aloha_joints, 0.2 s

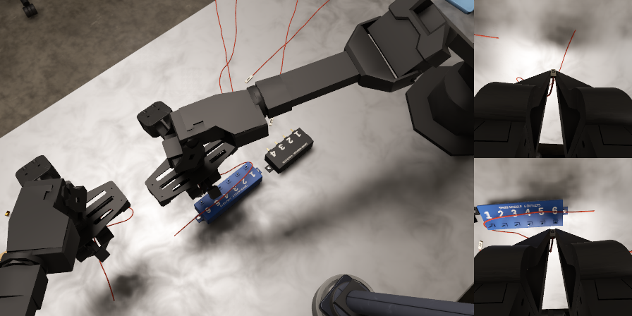R joints 64 44 51 1 85 70, 301 24 69, -2 0 -100, 12 99 0, 5. L joints 42 12 102 2 68 36, 344 203 89, -3 0 -100, 11 99 -1, 5. Camera 57 194 799, 29 -32 -90, -73 -68 0
[0.741, 0.201, 1.772, 0.027, 1.190, 0.624, 0.08, 1.110, 0.773, 0.892, 0.017, 1.483, 1.225, 0.08]

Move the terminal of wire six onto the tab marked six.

[0.741, 0.201, 1.772, 0.027, 1.190, 0.624, 0.00, 1.117, 0.788, 0.879, 0.017, 1.484, 1.229, 0.00]
